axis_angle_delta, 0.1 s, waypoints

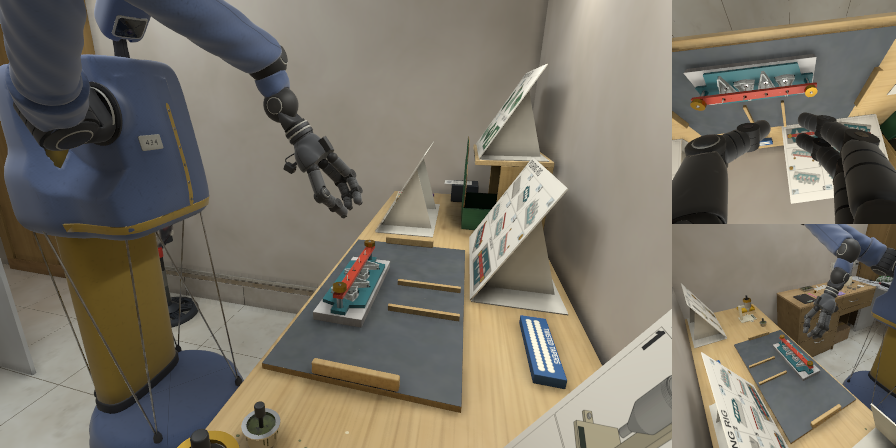R 739 -96 202, 55 5 -83, 11 98 14, 34, tips 0 -29 176, 15 27 178, -15 27 178. Base. Camera 994 -902 428, -31 90 -31, 95 32 -2

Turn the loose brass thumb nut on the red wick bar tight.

position: -1.1 -1.9 1.4; rotation: -0.12 -0.78 0.62 12.6; gripper: 3.4; thumb: 0.0 0.0 0.0; index: 0.0 0.0 0.0; middle: 0.0 0.1 0.0
base: 0.0 0.0 0.0
